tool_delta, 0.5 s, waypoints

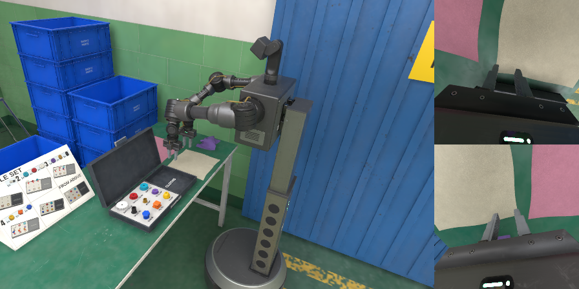R -122 982 1684, 0 100 0, -91 0 41, 32. L -198 982 1516, 0 100 0, 91 0 -41, 34. Base. Camera 1845, 4 50 87, 100 -8 0

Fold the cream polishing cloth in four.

R501500549500501500500 L500500549 B500500500
